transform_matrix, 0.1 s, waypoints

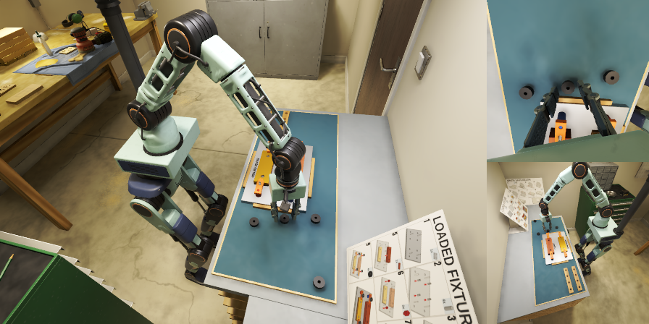R 507 -141 49, 0 1 -100, -94 -34 0, 47. Base. Camera 549 -608 786, -23 66 -72, 96 25 -8
matrix: 0.335 -0.942 -0.003 0.507 -0.942 -0.335 0.006 -0.141 -0.006 0.001 -1.000 0.049; gripper: 0.047
base: 0.000 0.000 0.000

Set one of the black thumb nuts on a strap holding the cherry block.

matrix: 0.331 -0.944 -0.003 0.506 -0.944 -0.331 0.003 -0.142 -0.004 0.002 -1.000 0.035; gripper: 0.022
